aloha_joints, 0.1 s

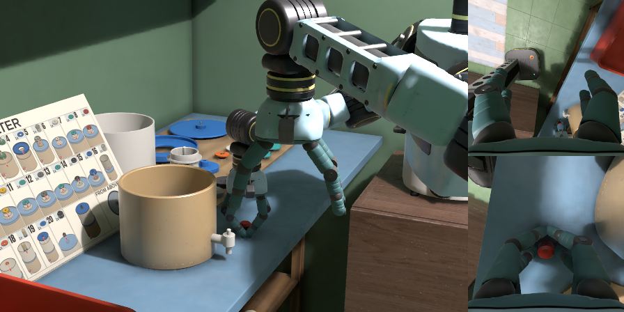R joints 26 52 -44 110 -125 91 -146, 412 -251 15, 0 0 -100, 99 15 0, 0, tips 18 -4 130, 19 7 131, -19 19 131, -19 -19 131. L joints 136 81 -112 132 -69 102 49, 329 285 297, 0 0 -100, 100 -5 0, 112, tips 18 66 131, 19 -66 131, -19 -66 131, -19 66 131. Torso joints 771. Base. Camera 333 1163 640, 7 -95 -31, -100 -8 1
[2.376, 1.407, -1.960, 2.307, -1.199, 1.784, 0.862, 1.00, 0.018, 0.066, 0.131, 0.019, -0.066, 0.131, -0.019, -0.066, 0.131, -0.019, 0.066, 0.131, 0.457, 0.907, -0.766, 1.923, -2.186, 1.597, -2.556, 0.00, 0.018, -0.004, 0.130, 0.019, 0.007, 0.131, -0.019, 0.019, 0.131, -0.019, -0.019, 0.131, 0.771, 0.000, 0.000, 0.000]

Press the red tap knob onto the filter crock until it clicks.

[2.376, 1.408, -1.960, 2.308, -1.199, 1.785, 0.862, 1.00, 0.018, 0.066, 0.131, 0.019, -0.067, 0.131, -0.019, -0.066, 0.131, -0.019, 0.066, 0.132, 0.477, 0.914, -0.740, 2.006, -2.154, 1.675, -2.556, 0.00, 0.018, 0.005, 0.126, 0.019, -0.008, 0.123, -0.019, 0.003, 0.125, -0.019, -0.003, 0.125, 0.771, 0.000, 0.000, 0.000]
